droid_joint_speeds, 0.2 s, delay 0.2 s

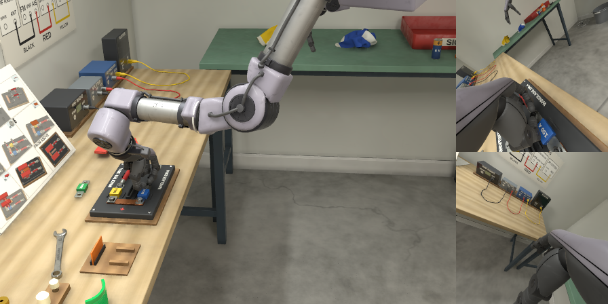R joints -26 60 114 34 -44 31, 407 -474 183, 0 0 -100, 100 0 0, 96, tips 15 -12 123, 26 105 124, 5 106 125, -16 106 122, -40 102 103. L joints 15 19 72 55 -86 -88, 458 323 34, 0 1 -100, -18 98 1, 1, tips 17 -34 108, 22 -57 109, 5 -44 69, -11 -40 61, -27 -39 56. Torso joints 638. Base. Camera -304 1189 704, 46 -76 -46, -86 -50 -3

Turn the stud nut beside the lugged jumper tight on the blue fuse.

[-0.01, 0.00, 0.00, -0.01, 0.00, 0.01, 0.00, 0.000, 0.000, 0.000, 0.000, 0.000, 0.000, 0.000, 0.000, 0.000, 0.000, 0.000, 0.000, 0.000, 0.000, 0.000, 0.74, -0.41, -1.29, -1.33, -0.45, -2.17, 1.00, 0.000, 0.000, 0.000, 0.000, 0.000, 0.000, 0.000, 0.000, 0.000, 0.000, 0.000, 0.000, 0.000, 0.000, 0.000, 0.000, 0.000, 0.000, 0.00]
